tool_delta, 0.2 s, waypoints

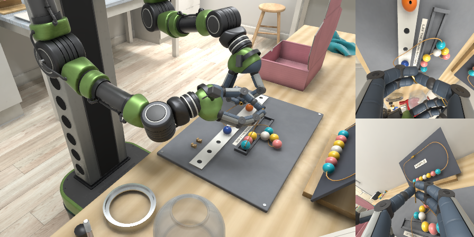R 187 385 563, 98 12 -13, -18 56 -81, 0, tips 0 -7 146, 12 8 147, -12 7 147. L 174 439 672, -4 90 -44, 82 -22 -53, 0, tips 0 8 128, 12 -3 129, -12 -9 132. Base. Camera 523, 0 59 81, 100 0 0

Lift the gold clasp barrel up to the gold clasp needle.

R490490505494497520500t500509496i500494497m500493496 L502537506493494491500t500499500i500500500m500504498 B500500500
